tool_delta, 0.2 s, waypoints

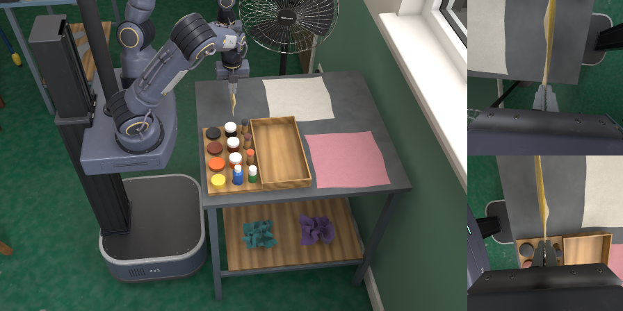R -14 1069 1223, 0 100 8, 100 -1 9, 2. L -34 1070 1446, 1 100 -8, -100 0 -9, 2. Base. Camera 1238, -1 76 65, 100 1 0

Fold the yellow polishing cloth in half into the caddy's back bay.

R500499501501499500501 L499500501500500499501 B500500500
